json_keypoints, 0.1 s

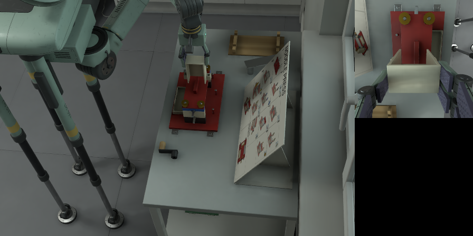R 580 14 246, 0 0 -100, -100 1 0, 63. Base. Camera 840 -1179 1560, -17 57 -80, 98 15 -11
{"arm": {"points": [580.2, 14.0, 366.1, 621.8, 13.3, 246.2, 538.7, 13.8, 246.1]}, "base": [0.0, 0.0, 0.000]}

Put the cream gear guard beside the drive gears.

{"arm": {"points": [579.7, 67.7, 364.5, 616.3, 67.6, 244.5, 543.0, 68.0, 244.6]}, "base": [-0.1, 0.2, 0.000]}
